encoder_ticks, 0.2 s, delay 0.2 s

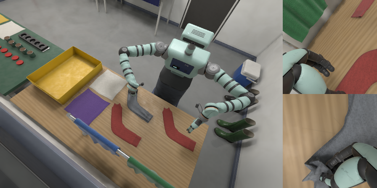R joints 84 70 -79 102 131 -109 56, 435 -282 847, -69 -37 -62, 54 30 -78, 1, tips 13 34 103, 17 48 104, 3 48 104. L joints 86 81 -67 112 92 -69 61, 565 245 952, 0 0 -100, -97 26 0, 40, tips 13 -13 104, 18 -66 106, 3 -66 106. Torso joints 175. Base. Camera 1013 -14 1832, -50 -16 -85, -46 88 10
3009,2846,1149,3208,3533,809,2690,1,13,34,103,17,48,104,3,48,104,3027,2974,1284,3317,3098,1268,2747,40,13,-13,104,18,-66,106,3,-66,106,175,0,0,2048

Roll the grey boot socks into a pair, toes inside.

3072,2719,1045,3032,3688,657,2722,0,17,60,90,17,29,96,4,40,100,3027,2975,1285,3317,3098,1269,2747,40,12,-12,105,18,-65,105,3,-66,105,175,0,0,2048
